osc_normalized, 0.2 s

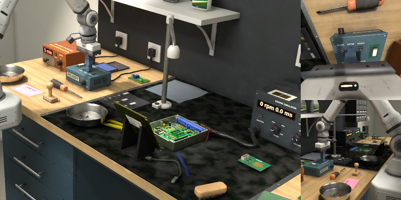R 555 10 80, 5 0 -100, 0 100 0, 0. Camera -702 -1599 796, 66 65 -38, 72 -69 6

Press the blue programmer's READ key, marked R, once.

[-0.002, 0.004, -0.020, 0.000, 0.000, 0.000, 1.00]
